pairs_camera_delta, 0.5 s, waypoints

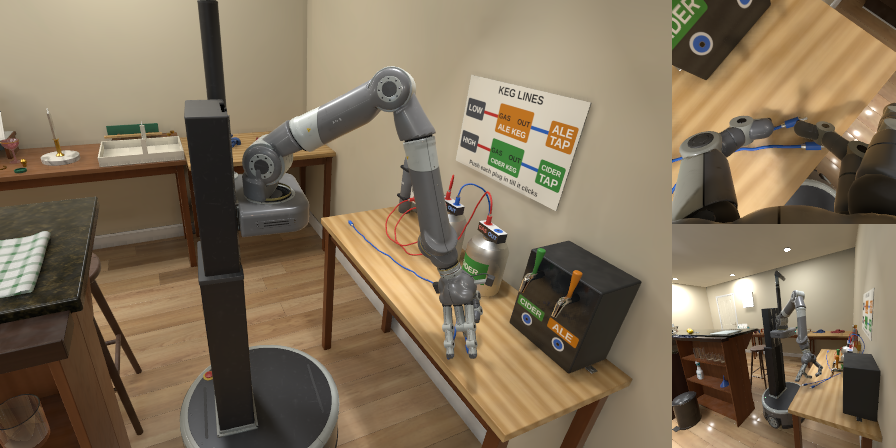R 383 282 1144, 44 86 25, -49 46 -74, 24, tips 0 -25 157, 30 125 157, 0 23 160, -30 125 157. Base. Camera 1610, 4 -88 -47

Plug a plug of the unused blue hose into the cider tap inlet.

position x=-26 y=-13 z=-2 rotation rx=+5.1 ry=+24.3 rz=+22.4 grip=+1 thumb thumb_x=+0 thumb_y=-1 thumb_z=+0 index index_x=+0 index_y=+0 index_z=+0 middle middle_x=+0 middle_y=+0 middle_z=+0 ring ring_x=+0 ring_y=+0 ring_z=+0
